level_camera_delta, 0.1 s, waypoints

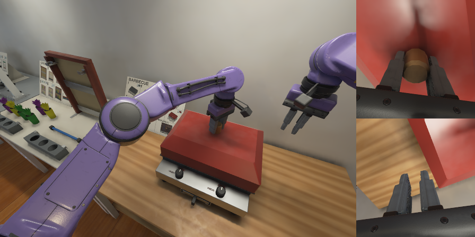R 342 317 327, 0 100 0, -76 0 65, 18. L 157 424 434, 0 100 0, -84 0 -54, 37. Base. Camera 1444, 0 65 76, 100 0 0

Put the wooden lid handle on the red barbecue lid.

R501501501500499501500 L499505501500501500490 B500500500
